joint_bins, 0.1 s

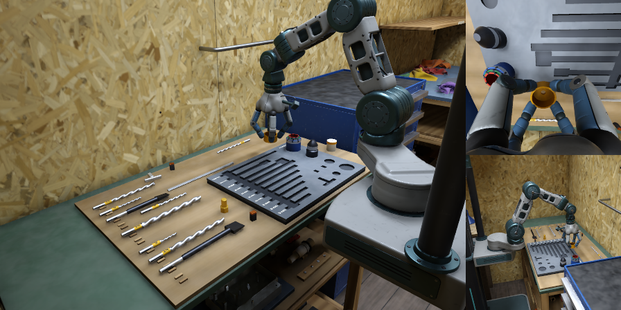R joints 44 -45 19 108 3 49 -45, 568 -117 121, 6 -3 -100, 71 70 2, 42, tips 0 -30 156, 30 0 157, 0 32 157, -32 0 156. Torso joints 579. Base. Camera -178 757 567, 67 -62 -42, -69 -73 -3

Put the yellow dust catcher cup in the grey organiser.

137 121 113 149 128 118 126 44 128 128 128 128 128 128 128 128 128 128 128 128 128 128 128 128
